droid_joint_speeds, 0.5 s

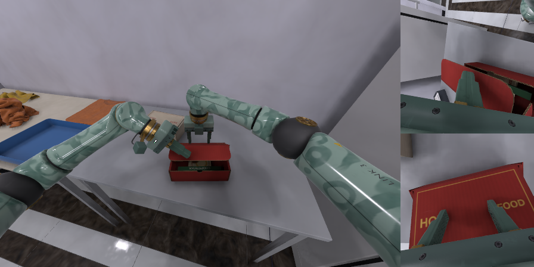R joints 92 0 -82 54 111 -109 89, 593 4 147, 8 0 -100, 0 -100 0, 71. L joints 67 38 -55 102 -99 85 16, 463 46 208, -14 -77 -62, 15 60 -78, 0. Torso joints 302. Base. Head 0 40. Camera 165 0 547, 76 0 -65, 0 -100 0

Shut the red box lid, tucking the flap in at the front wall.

[0.00, 0.00, 0.00, 0.00, 0.00, 0.00, 0.00, 0.36, -0.07, 0.03, -0.01, 0.08, -0.08, -0.13, -0.03, 1.00, 0.000, 0.000, 0.000, 0.000, 0.00, 0.00]
